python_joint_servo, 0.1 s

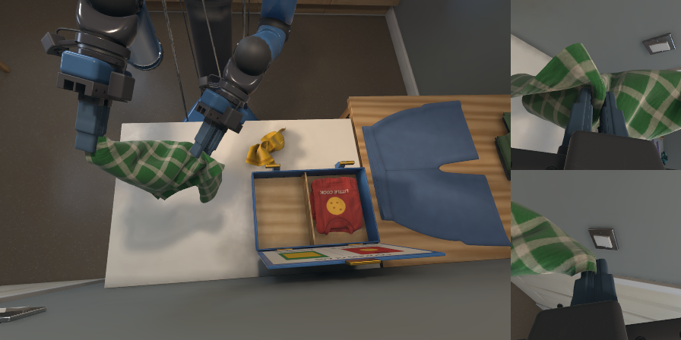R joints -22 22 135 -35 -100 -76, 571 -156 561, 83 -28 -48, 46 -13 88, 2. L joints -19 1 129 15 -67 41, 537 -2 426, 73 -51 -44, -4 -68 73, 12. Torso joints 832. Base. Camera 751 64 947, -31 9 -95, 6 100 7
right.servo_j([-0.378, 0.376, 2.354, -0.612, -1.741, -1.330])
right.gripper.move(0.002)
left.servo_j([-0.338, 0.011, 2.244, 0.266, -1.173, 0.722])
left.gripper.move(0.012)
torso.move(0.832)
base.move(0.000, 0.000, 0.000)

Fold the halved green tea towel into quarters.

right.servo_j([-0.432, 0.419, 2.327, -0.715, -1.765, -1.375])
right.gripper.move(0.000)
left.servo_j([-0.342, 0.010, 2.233, 0.280, -1.152, 0.684])
left.gripper.move(0.008)
